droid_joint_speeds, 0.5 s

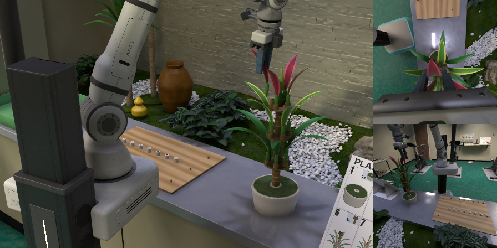R joints 38 19 90 5 74 -120, 478 -301 489, 1 11 -99, 99 -17 -1, 29. Torso joints 484. Base. Camera -988 -831 999, 80 44 -41, 47 -88 -2

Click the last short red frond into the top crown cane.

[0.00, 0.02, -0.03, 0.00, 0.01, 0.00, 1.00, 0.000, 0.000, 0.000, 0.000]
